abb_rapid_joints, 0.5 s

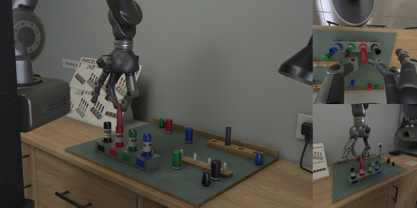R joints 20 19 5 128 -5 38 -95, 458 -91 197, 2 7 -100, 42 90 7, 11, tips 0 -19 175, 30 94 176, 0 16 178, -30 94 176. Torso joints 861. Base. Camera -653 -564 480, 93 29 -23, 31 -95 2
MoveAbsJ [20.0,18.6,4.7,128.4,-4.8,38.5,-94.6], vmax, fine, tool0;
g_MoveTo 11.4;
Set_thumb [0.0,-18.5,175.3];
Set_index [30.3,94.5,176.1];
Set_middle [0.0,16.2,177.8];
Set_ring [-30.3,94.4,175.9];
Set_torso [860.8];
Set_base [0.0,0.0,0.0];

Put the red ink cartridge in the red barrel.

MoveAbsJ [20.2,25.6,4.9,129.0,-2.5,29.6,-92.7], vmax, fine, tool0;
g_MoveTo 0.0;
Set_thumb [0.0,-0.9,167.9];
Set_index [30.3,94.4,176.2];
Set_middle [0.0,-11.8,164.3];
Set_ring [-30.3,94.4,175.8];
Set_base [0.2,0.0,0.0];
